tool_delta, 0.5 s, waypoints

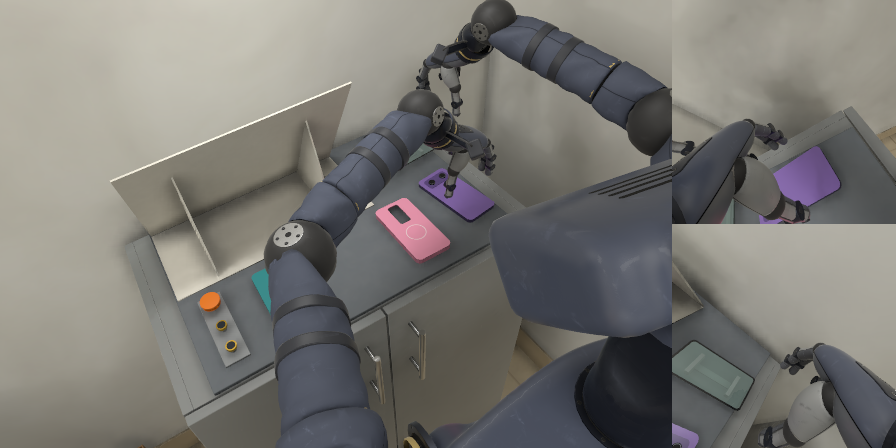R 143 608 907, 0 100 1, -56 -1 83, 81, tips 15 -1 125, 24 94 126, 6 95 125, -10 40 66, -21 39 60. L 171 667 723, 1 100 0, -81 1 -59, 82, tips 15 1 125, 24 -95 126, 6 -96 125, -10 -40 63, -21 -40 57. Base. Camera 739, -9 72 69, 99 12 0

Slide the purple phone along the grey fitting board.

R500500500500500500499t500500499i500500500m500500500r500500500l500500500 L501499518500500500493t500495500i500501500m500503500r500500497l500500498 B500500500
